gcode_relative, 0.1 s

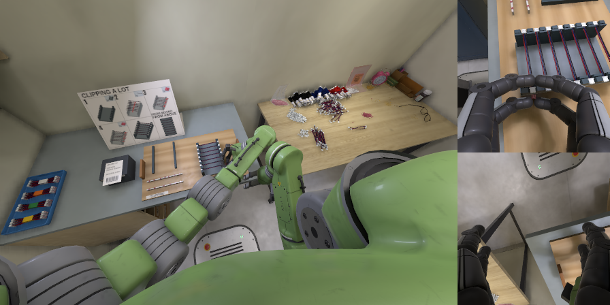R 282 -220 112, 9 -3 -100, 29 96 0, 126, tips 18 -79 144, 18 78 144, -18 78 144, -18 -78 144. L 443 -85 59, 11 64 -76, 99 -17 0, 0, tips 18 8 130, 18 -6 130, -18 -8 131, -18 9 131. Base. Camera 99 -20 717, 51 -13 -85, -25 -97 0

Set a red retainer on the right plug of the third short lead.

T2 G91 G1 X-1.0 Y0.8 Z0.0
